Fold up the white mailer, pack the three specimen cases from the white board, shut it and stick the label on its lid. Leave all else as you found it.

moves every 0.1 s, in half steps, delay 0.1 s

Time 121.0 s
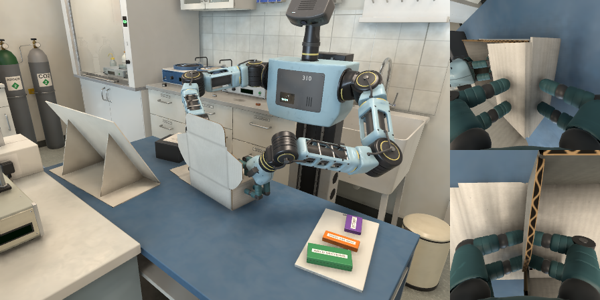C522 R484633505507600505565499424000t519493607i519506606m481509605r481495603e470558576 L517618469459577549550564441035t519525610i519474610m481473611r481525610e613589458

Li500501500
Lm500501499
Li500501500
hold
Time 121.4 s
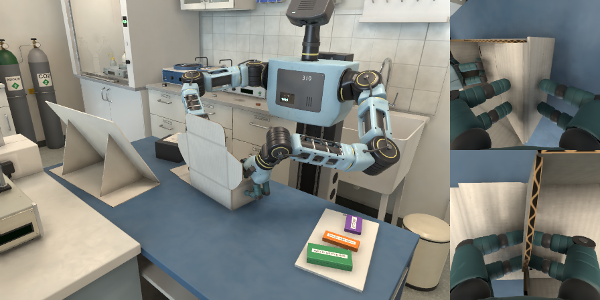C522 R484633505506600505565500424000t519493607i519506606m481509605r481495603e470558575 L517619469464583543553556437034t519525610i519475609m481475609r481525610e611588457

hold
hold
L499512501490500493500
L499522501484500485500
L499534501477500481500
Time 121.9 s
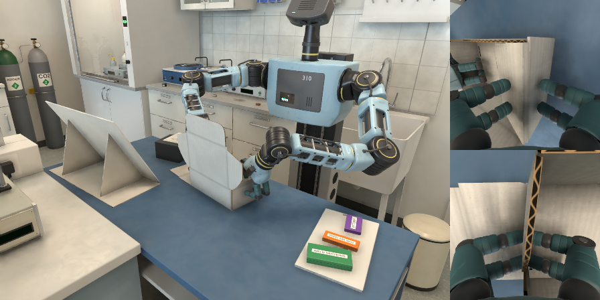C522 R484633505506600505565500424000t519493607i519506606m481509605r481495603e470558575 L517619469464583542553556436034t519525610i519475609m481475609r481525610e611588457

L500538500477500481500
Rt500505497i500492495m500494497r500504499 L500540500481500485500i500500501m500500501
L501538499486500488500t500496499r500496499
L503528497t500490499r500490499
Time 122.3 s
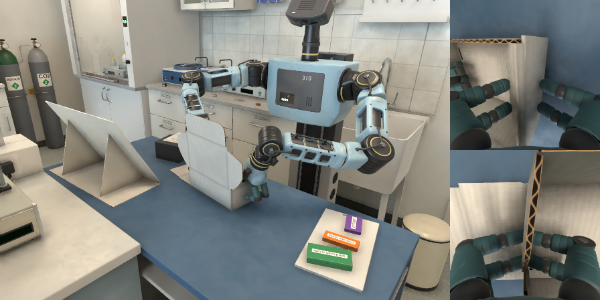C522 R484633505506600505565500424000t519493606i519506606m481509605r481495603e470558575 L517624469472590533558543431034t519525610i519475609m481475609r481525610e607587458

L503516497t500494500m500501500r500492500
L504508496t500497497i500510495m500510495r500495496
L503504497t500494494i500518489m500518489r500490492
L503500497t500491491i500522484m500522484r500486487
